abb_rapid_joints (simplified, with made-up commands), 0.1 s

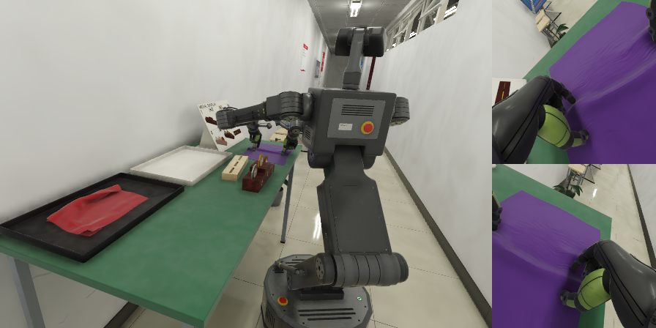R joints 63 0 -85 86 23 -92 113, 494 109 795, 11 25 -96, 90 -43 0, 26, tips 16 18 124, 15 75 125, 7 44 74, -10 40 66, -21 39 60. L joints 61 54 -72 90 63 -48 12, 566 269 795, 2 5 -100, -91 42 0, 33, tips 15 -13 124, 15 -80 125, 6 -44 74, -10 -40 66, -21 -40 60. Torso joints 360. Base. Camera -980 490 1235, 94 -10 -33, -9 -99 6
T_ROB_R: MoveAbsJ [62.5,-0.1,-84.6,85.9,22.5,-91.6,113.1], v10, fine, tool0;
T_ROB_R: g_MoveTo 25.9;
T_ROB_R: Set_thumb [15.6,18.3,124.4];
T_ROB_R: Set_index [15.1,74.8,125.2];
T_ROB_R: Set_middle [6.5,43.7,74.0];
T_ROB_R: Set_ring [-10.0,40.4,65.7];
T_ROB_R: Set_little [-21.2,38.6,59.8];
T_ROB_L: MoveAbsJ [61.4,53.7,-72.3,89.5,62.8,-48.2,12.5], v10, fine, tool0;
T_ROB_L: g_MoveTo 33.5;
T_ROB_L: Set_thumb [15.1,-13.4,124.2];
T_ROB_L: Set_index [15.1,-80.0,125.0];
T_ROB_L: Set_middle [6.4,-43.8,74.0];
T_ROB_L: Set_ring [-9.7,-39.9,66.2];
T_ROB_L: Set_little [-21.0,-39.5,59.7];
Set_torso [360.0];
Set_base [0.0,0.0,0.0];

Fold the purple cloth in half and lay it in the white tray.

T_ROB_R: MoveAbsJ [62.3,-0.2,-84.8,85.2,22.6,-91.0,113.0], v30, fine, tool0;
T_ROB_R: g_MoveTo 22.0;
T_ROB_R: Set_thumb [15.0,24.2,124.5];
T_ROB_R: Set_index [15.4,69.7,125.2];
T_ROB_R: Set_middle [6.5,43.7,73.9];
T_ROB_R: Set_ring [-10.1,40.4,65.4];
T_ROB_R: Set_little [-20.9,38.6,59.9];
T_ROB_L: MoveAbsJ [61.0,53.5,-72.5,89.1,63.0,-47.9,12.2], v40, fine, tool0;
T_ROB_L: g_MoveTo 30.0;
T_ROB_L: Set_thumb [15.4,-19.6,124.3];
T_ROB_L: Set_index [15.6,-76.0,125.6];
T_ROB_L: Set_middle [6.5,-43.9,73.3];
T_ROB_L: Set_ring [-9.8,-39.9,66.2];
T_ROB_L: Set_little [-20.8,-39.5,59.8];
